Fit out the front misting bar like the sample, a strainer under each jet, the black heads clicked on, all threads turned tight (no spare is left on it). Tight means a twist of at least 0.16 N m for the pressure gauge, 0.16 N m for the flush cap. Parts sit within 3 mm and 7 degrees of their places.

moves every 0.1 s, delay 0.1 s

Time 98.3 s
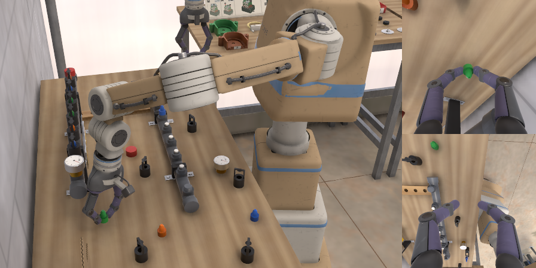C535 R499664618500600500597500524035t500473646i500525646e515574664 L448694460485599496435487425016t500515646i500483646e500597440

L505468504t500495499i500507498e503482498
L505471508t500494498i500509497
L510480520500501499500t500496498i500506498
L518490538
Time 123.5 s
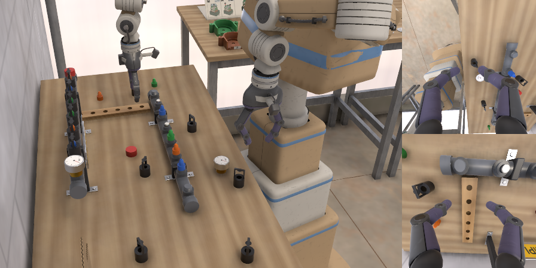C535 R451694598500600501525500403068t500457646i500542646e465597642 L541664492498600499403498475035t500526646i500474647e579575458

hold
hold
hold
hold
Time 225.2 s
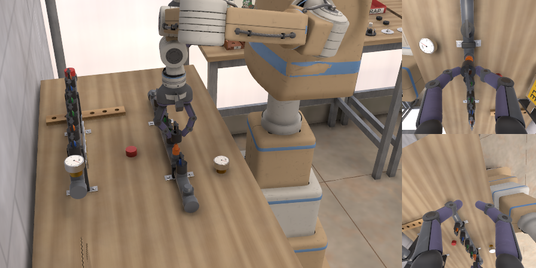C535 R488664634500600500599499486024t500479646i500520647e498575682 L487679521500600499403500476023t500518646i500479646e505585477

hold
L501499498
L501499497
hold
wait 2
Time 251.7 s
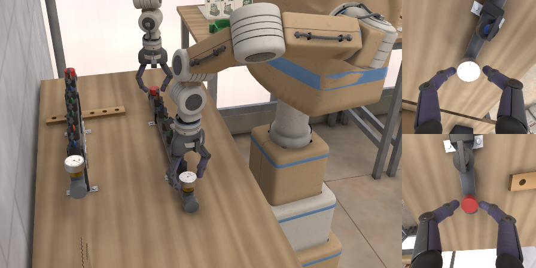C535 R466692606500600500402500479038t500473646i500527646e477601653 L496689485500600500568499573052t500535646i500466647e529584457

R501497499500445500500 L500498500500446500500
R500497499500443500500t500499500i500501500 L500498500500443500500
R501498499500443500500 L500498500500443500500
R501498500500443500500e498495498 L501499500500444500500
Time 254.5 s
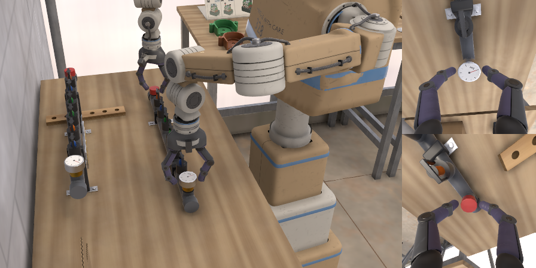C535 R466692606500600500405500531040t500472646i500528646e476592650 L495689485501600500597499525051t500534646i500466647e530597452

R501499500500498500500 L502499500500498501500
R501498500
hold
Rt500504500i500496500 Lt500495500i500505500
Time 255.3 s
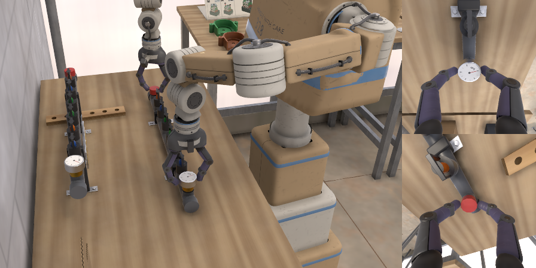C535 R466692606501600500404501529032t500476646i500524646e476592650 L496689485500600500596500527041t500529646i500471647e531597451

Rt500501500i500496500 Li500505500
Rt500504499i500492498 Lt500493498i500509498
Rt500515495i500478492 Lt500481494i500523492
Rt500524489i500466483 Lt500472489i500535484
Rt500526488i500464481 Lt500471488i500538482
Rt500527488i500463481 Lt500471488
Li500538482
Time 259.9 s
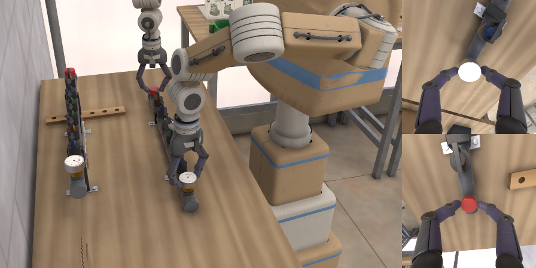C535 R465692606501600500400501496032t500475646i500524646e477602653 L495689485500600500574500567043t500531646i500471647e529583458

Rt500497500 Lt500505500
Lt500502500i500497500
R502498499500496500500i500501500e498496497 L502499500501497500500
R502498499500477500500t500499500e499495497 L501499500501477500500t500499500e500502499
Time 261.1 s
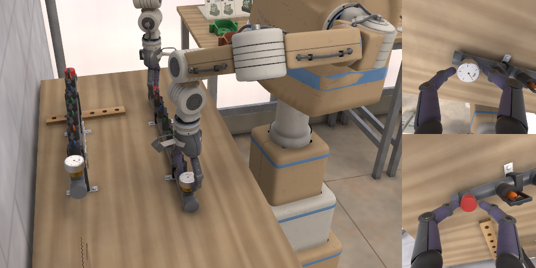C535 R466692606500600500507500400039t500472646i500528646e476599652 L495689485500600501433499574051t500534646i500467647e530592452

R502498499500442500500 L502499500500443500500
R502498499500444501500 L501499500499445500500
R502499500500444501500 L501499499500446500500e500507500
R501498500500444500500e499494496 L502498500500446500500e499500502
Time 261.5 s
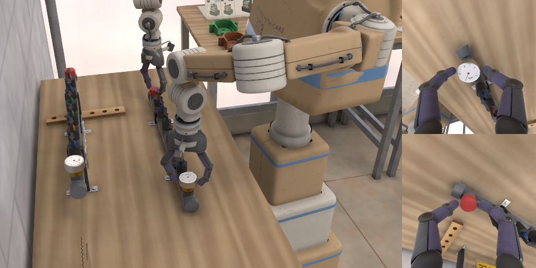C535 R466692606500600500581500441039t500472646i500528646e476597652 L495689485499600500400499499051t500534646i500467647e531596451

R501498500500444500500 L502498500500445500500
R501498499500443500500 L501498500500444500500e498498503
R502499499500444500500 L502500499500444500500
R501498500500443500500 L501499500500444500500e498497503
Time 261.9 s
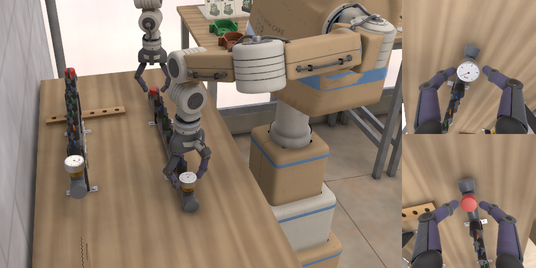C535 R466692606500600500598500520039t500472646i500528646e476595651 L495689485499600499433499426051t500534646i500467647e530596452

R501498500500443500500 L501499500500445500500
R501498499500442501500 L501498500500444500500e499497501
R502499499500443501500 L502499499500444500500
R502498500500443500500 L502499499500444500500e499502502
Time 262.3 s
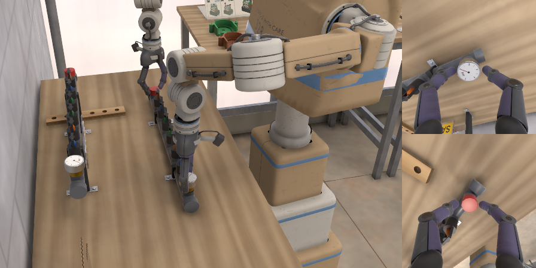C535 R466692606500600500550500587039t500472646i500528646e476593650 L495689485500600499509499400051t500534646i500467647e530596452

R501498500500443500500 L502499500500444500500e499500500
R501499499500443500500e500506502 L501499500500444500500e498498501
R502499500500442500500 L501499500500444500500e499500500
R501498500500444500500 L501498500500445500500e499501500
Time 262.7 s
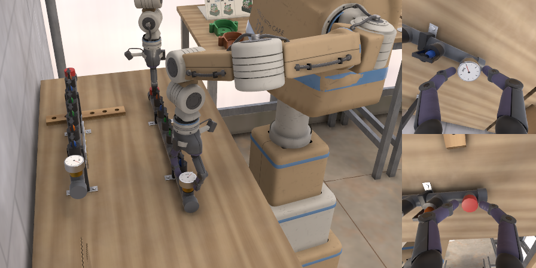C535 R466692606500600500468500595039t500472646i500528646e476594651 L495689485501600499580499439051t500534646i500467647e530595452

R501498499500443500500 L502499500500444501500e500501500
R502499500500443500500 L502499499500444501500
R502499500500446500500 L502499499500448500500
R501498499500467500500 L501498499500467500500
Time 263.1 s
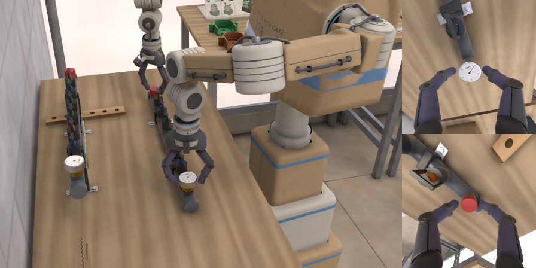C535 R466692606500600500408500539039t500472646i500528646e476592650 L495689485501600500599499517051t500534646i500467647e530598451

R501498500500489500500
hold
L502499500
Rt500505500i500495500 Lt500495500i500505500
hold
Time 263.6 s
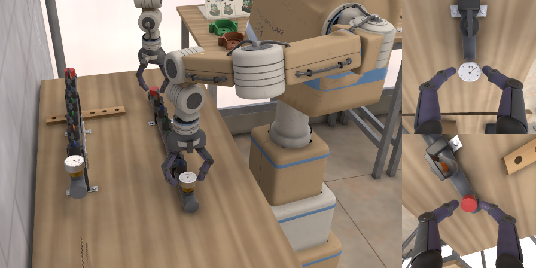C535 R465692606500600500405500530039t500472646i500528646e476592650 L495689485501600500596499527051t500534646i500467647e530598451

Rt500505500 Lt500495500i500505500
Rt500505500i500495500 Lt500495500i500505500
Rt500499500i500495500 Lt500501500i500505500
Rt500505498i500493498 Lt500501500i500505500
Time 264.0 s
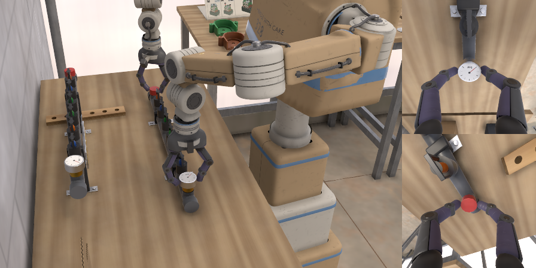C535 R466692606500600500405500530030t500477646i500523647e476592650 L496689485501600500596499526041t500530646i500472647e530598451

Rt500515495i500479492 Lt500490497i500514496
Rt500525489i500467483 Lt500478493i500527490
Rt500527488i500464481 Lt500470489i500537482
Rt500527488i500463481
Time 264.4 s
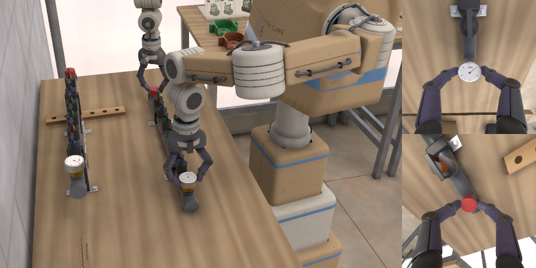C535 R466692606500600500405500530026t500478645i500521646e476592650 L495689485501600500596499526037t500528646i500474646e530598451

R501498499500503500500 L501498500500503500500t500472489i500538482e498496501
R501498499500523500500 L501498500500523500500e498493503
R501498500500545500500 L501498500500544500500
R502498500500554501500 L501498500500553500500
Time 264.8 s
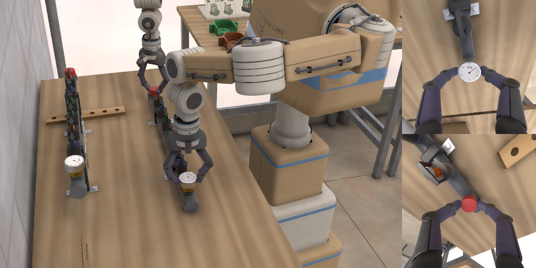C535 R465692606501600500420501560026t500479645i500521646e476593650 L495689485501600500600499494037t500528646i500474646e530596452

R502498499500557501500 L501498499500556500500e498489505
R502498499500557500500 L501498499501556500500
R501498499500558500500 L501498499500556500500
R502498499500558500500 L501498499500556500500e498490506
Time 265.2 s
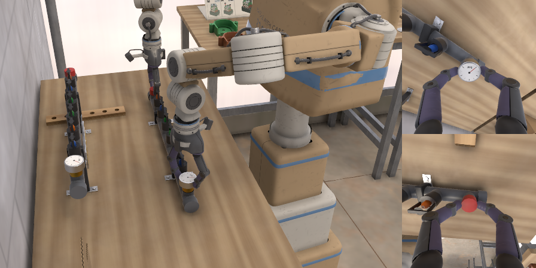C535 R465693606500600500492500600026t500479645i500521646e476596651 L495689485501600499563499422037t500527645i500474646e530592453

R502498499500557500500 L501498499500556500500
R502498499500557500500e499502499 L501498499500556500500e498487508
R502498499500556500500 L501498499500555500500
R502498499500556500500 L501498499500555501500
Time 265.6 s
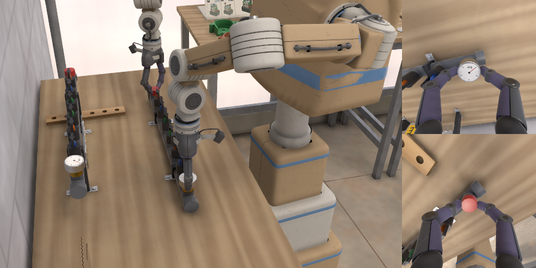C535 R465693606500600500569500572026t500479645i500521646e476597652 L496689485500600499485500401037t500527645i500474646e529587456

R502498499500557500500 L501498499500555501500e499498503
R502498499500557500500 L501498499500556500500
R502498499500557500500e499502498 L501498499500556500500e499500502
R501498499500557500500 L501498499500556500500
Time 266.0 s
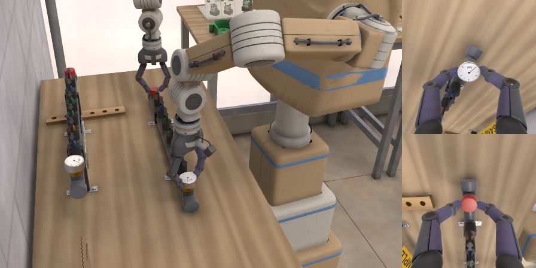C535 R466693606500600500600500496026t500479645i500521646e476599652 L496689485500600500417500444037t500527645i500474646e529585457

R501498498500556500500 L501498499500555501500e500502499
R501498498500558500500 L500498499500556501500e500505498
R501498498500558500500e499501498 L500498499500556500500
R501498498500557500500e499496497 L500498499500555500500e499501501
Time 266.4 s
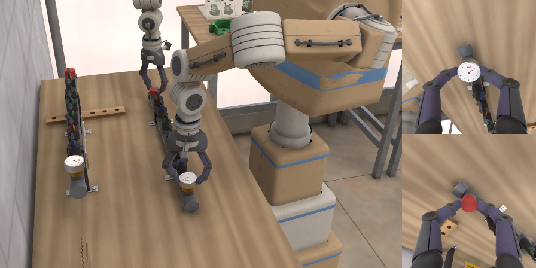C535 R466693606500600500563500422026t500479645i500521646e477600652 L496689485500600500403500524037t500527645i500474646e529585457

R501498499500556500500 L500498499500555501500
R501498498500556500500 L501498499501556501500e501502498
R501498499500557501500 L500498499500556500500e500502499
R501498499500557501500e499501499 L500498499500556500500e499504500
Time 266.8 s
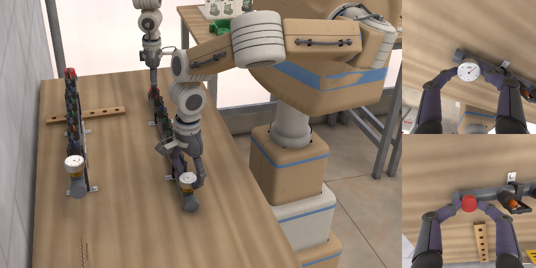C535 R466693606500600500484500401026t500479645i500521646e477601653 L496689485500600500451500587037t500527645i500474646e529586456

R501498499500557500500e499495497 L500498499500556501500e500504498
R501498499500557500500 L500498499501555501500
R500498499500558500500 L500498499501556500500
R501498499500557500500e500503500 L500498499500556500500
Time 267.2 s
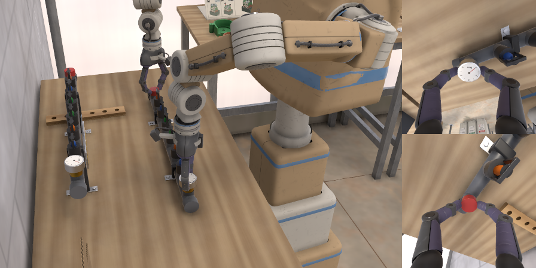C535 R466693606501600500416501446026t500479645i500521646e477601653 L496690485501600501531499595037t500527645i500474646e529586457

R501498499500554500500 L500498500500552501500
R501498499500533500500 L500498499500532501500
R501498499500512500500 L501498499501512500500
hold
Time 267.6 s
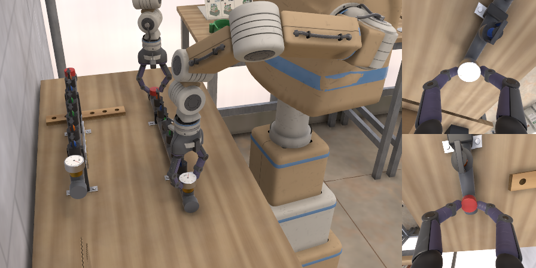C535 R466693606501600500400501495026t500479645i500521646e477601653 L496690485501600500574499568036t500527645i500474646e529583459

hold
Rt500520492i500471487 Lt500479493i500531487
Rt500507498i500489497 Lt500493498i500511497
Rt500499500i500501500 Lt500501500i500499500
Rt500497500i500503500 Lt500503500i500497500
Rt500496500i500505500 Lt500504500i500495500
L501499500t500505500i500493500
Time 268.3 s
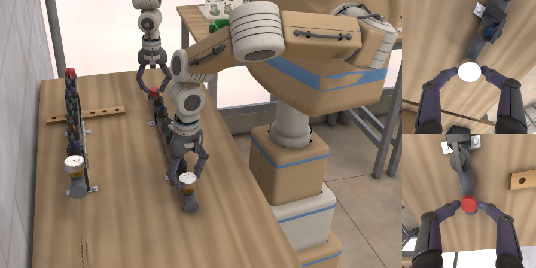C535 R465693606501600500400501495033t500475646i500524646e477601653 L495689485501600501573499568043t500531646i500471647e529583459

Lt500505500
Rt500499500 Lt500502500i500497500
R502498500500496501500t500499500i500501500 L502499500500496500500
R502498500500479501500t500498500i500501500 L502499500500477500500
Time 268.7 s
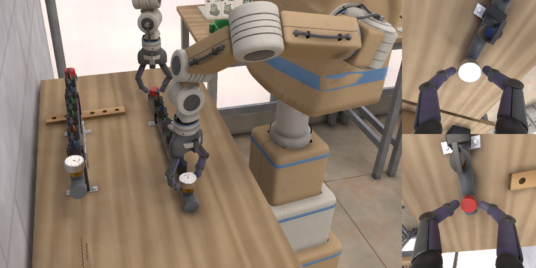C535 R466693606500600500400500493037t500473646i500527646e477601653 L495689485501600501572499570052t500535646i500466647e529583459

R501499500500461500500e497495497 L502499499500456500500
R501499500500452500500 L502499499500447500500
R501498500500450500500 L501499499500446500500
R502498500500450500500 L501499500499445500500
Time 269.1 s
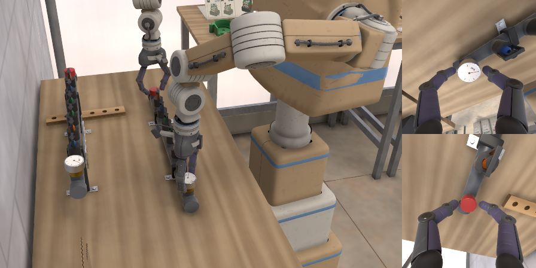C535 R465693606500600500425500434039t500471646i500527646e477600653 L495689485500600501508499600052t500535646i500466647e530587455

R502498500500449500500 L502498500499444500500
R502499499500449500500e498495495 L502499500500444500500
R501499499500450501500 L502499499500445500500
R501498499500450501500 L501499499500445500500
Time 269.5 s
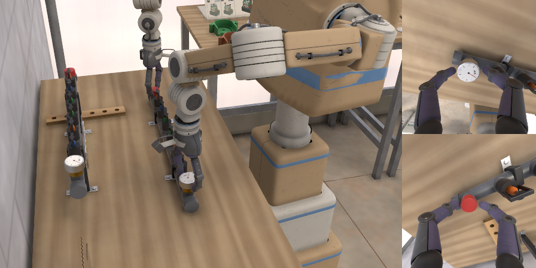C535 R465693606500600500491500400040t500471646i500527646e476598652 L495689485500600501432500573052t500535646i500466647e530592453

R502498500501449500500 L502499500500444500500
R502498500501450500500e498496495 L502499500500445500500
R501499500500454500500 L501499500500446500500
R501501500500470500500 L501499500500445500500e498500502
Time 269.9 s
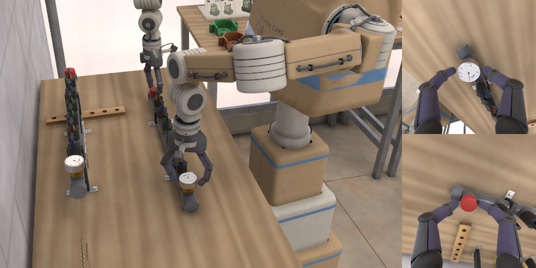C535 R466693606500600500560500420040t500471646i500527646e476597651 L495690485500600500400500500052t500535646i500466647e531597451

R501502499 L501498500500448500500
R502502500 L501499500500467500500
R502501500
L502498499
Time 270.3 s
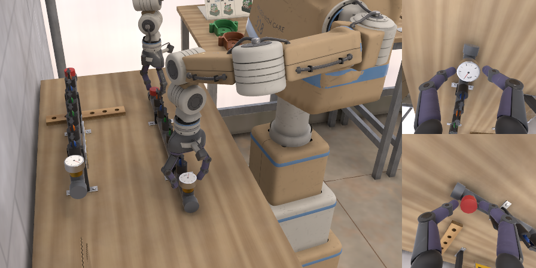C535 R466694606500600500568500426040t500471646i500527646e476597651 L495690485500600500413500452052t500535646i500466647e530597451

L502498499
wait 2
Rt500505500i500495500 Lt500495500i500505500
hold
Li500505500
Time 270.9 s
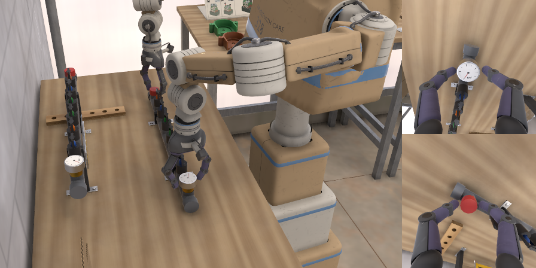C535 R466694606500600500568500426033t500475646i500525646e476597651 L495689485500600500412500452046t500531646i500469647e530597451

Rt500505500i500496500 Lt500495500i500505500
Rt500505500i500496500 Li500501500
Rt500500501i500496500 Lt500496500
Rt500505498i500493498 Lt500496499i500508498
Rt500515494i500478491 L502499500500499500500t500486496i500524493
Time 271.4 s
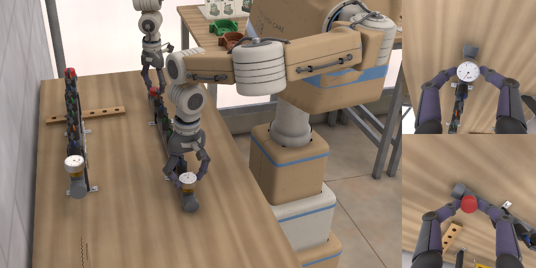C535 R466694606500600500568500426028t500477647i500522647e476597651 L495689485500600500412500452040t500527646i500470647e530597451

Rt500525489i500466483 Lt500477491i500537485
Rt500526487i500464480 Lt500474489i500540482
Rt500527488i500463481 Lt500473489
Rt500526488 L501498499i500539482
R501497499500511500500 L501498499500511500500
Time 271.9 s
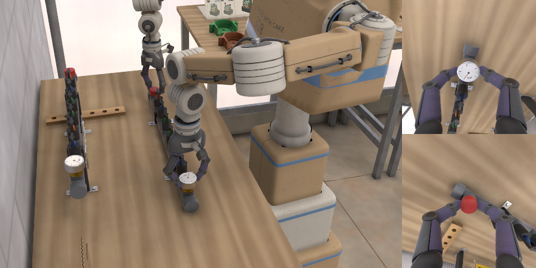C535 R466694606500600500568500426024t500480645i500520646e476597651 L495689485500600500413500451036t500526645i500473646e530597451

R501497499500530500500 L501498499500531501500
R502497499500545501500 L501498499500546501500
R502497499500550501500 L501499499500550500500
R501497499500549500500e499501499 L501498499500550500500
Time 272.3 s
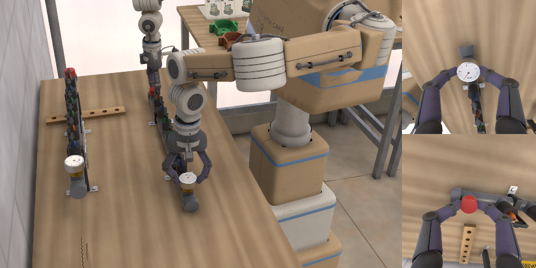C535 R466694606500600500517500401024t500479645i500520646e476599652 L495690485500600500400500507036t500526645i500473646e530594452

R501497499500550500500 L501498499500550501500
R501497499500550500500 L501499499500550501500
R501497499500550500500 L501498499500550501500
R501497499500538500500 L501498499500550500500e498489506
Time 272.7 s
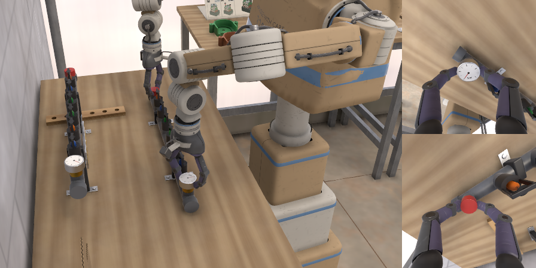C535 R465694606500600500446500416024t500479645i500520646e476600652 L496690485500600500432500573036t500526645i500473646e530591453

R502497499500519500500 L501498499500550500500
R502498499500507500500 L501498499500550501500
L501498498501551501500
L501498498501540500500
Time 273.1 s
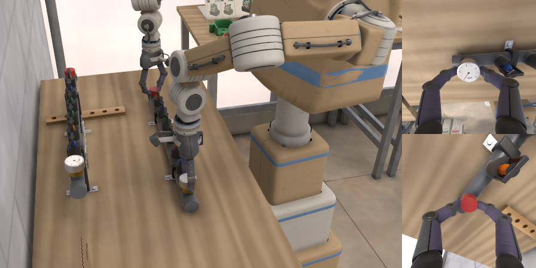C535 R465694607500600500433500426024t500479646i500520646e477601653 L496690485500600501499499600036t500526645i500473646e529586455

L500498499500520500500
L503499499
hold
hold
R504498497500507500500
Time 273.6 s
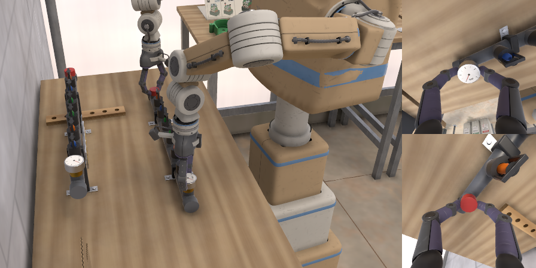C535 R465694607500600500432500426024t500479646i500520646e477601653 L495690485500600500515500599036t500526645i500474646e529586456

R504498497500514500500
R504497497500511499500
hold
hold
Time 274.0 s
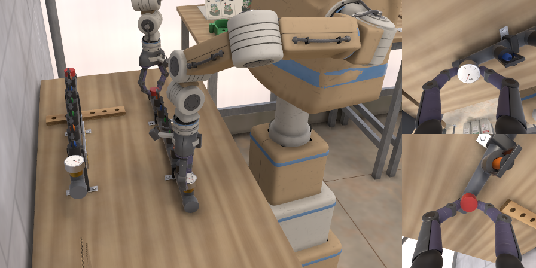C535 R465694607500600500423500436023t500479645i500519646e477601653 L495690485500600500515500599036t500526645i500474646e529586456

Rt500520492i500472487 Lt500479493i500530489
Rt500507498i500490497 Lt500493498i500511497
Rt500499500i500501500 Lt500501500i500499500
Rt500497500i500503500 Lt500503500i500497500
R504498496t500496500i500504500 Lt500504500i500495500
Rt500494500i500507500 Lt500506500i500493500
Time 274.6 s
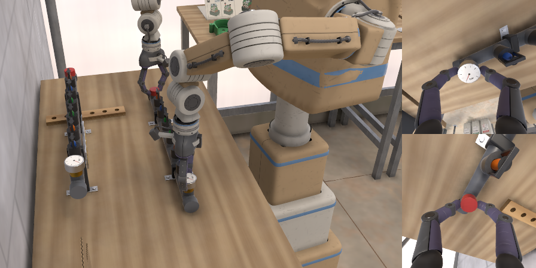C535 R466694606500600500423500436030t500476646i500523647e476601652 L495690485500600500516500599042t500530646i500471646e529586456

Rt500493500i500507500 L501499500t500506500i500495500
Rt500497500i500504500 Lt500504500
Lt500501500
Lt500499500
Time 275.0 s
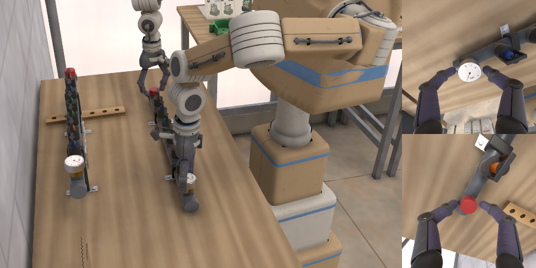C535 R466694606501600500423500436042t500470646i500529647e477601652 L495690485500600500516500599053t500536646i500466646e529586457

R501497499 L502497499
R501491499 L502490499
R501483500e499487500 L502479500
R502472500e501477499 L501465500
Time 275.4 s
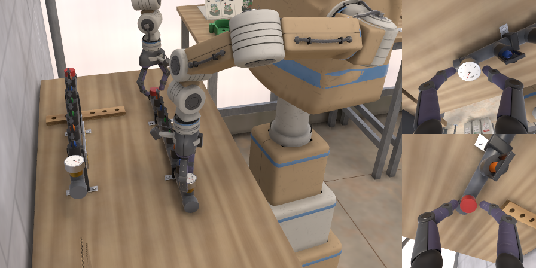C535 R465692606501600500423500436042t500471646i500529647e477598653 L495687485500600501517499599052t500535646i500466646e530582456

R502463500e502468498 L503456500
R502454500e505460499 L512457502
R504451500e508461500 L522465505
R514460502e510470505 L524480505
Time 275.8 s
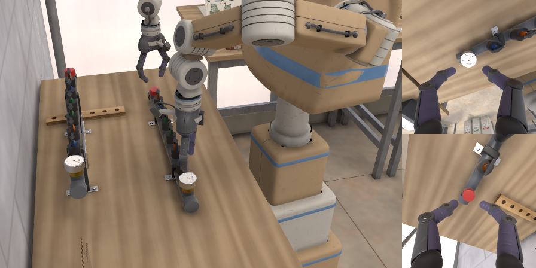C535 R465675606500600500423500436041t500471646i500529647e479583654 L498670486500600500517500599052t500535646i500466646e536571454

R524476505e510480507 L520493504
R524488505e507488506 L512498502
R518496504
R510499502
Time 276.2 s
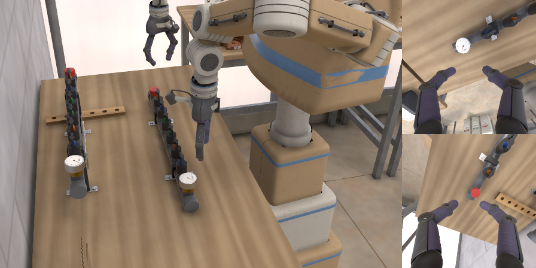C535 R474666608500600500423500436041t500471646i500529647e483577657 L505667487500600500516500599052t500535646i500466646e538569452

hold
hold
L502499500
hold
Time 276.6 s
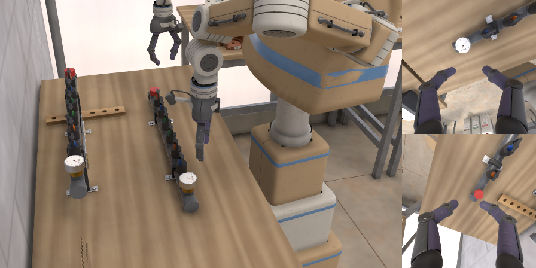C535 R475667609501600500423500436041t500471646i500529647e483577657 L505667487500600500516499599052t500535646i500466646e538569452

hold
hold
hold
hold
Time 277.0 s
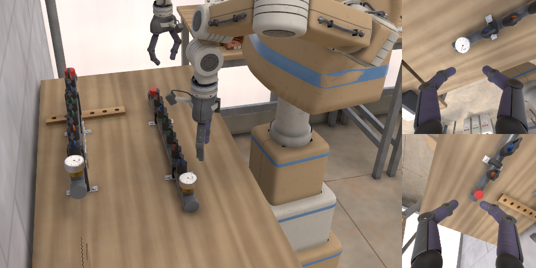C535 R475667609501600500423500436041t500471646i500529647e483577657 L505667487500600500516499599052t500535646i500466646e538569452

hold
hold
hold
hold
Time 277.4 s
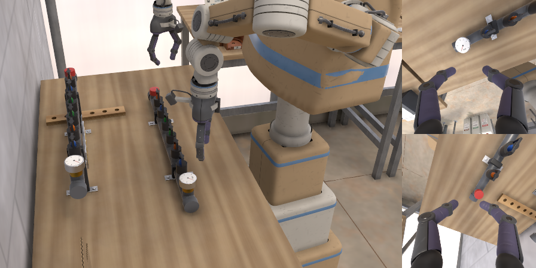C535 R475667609501600500423500436041t500471646i500529647e483577657 L505667487500600500516499599052t500535646i500466646e538569452

done
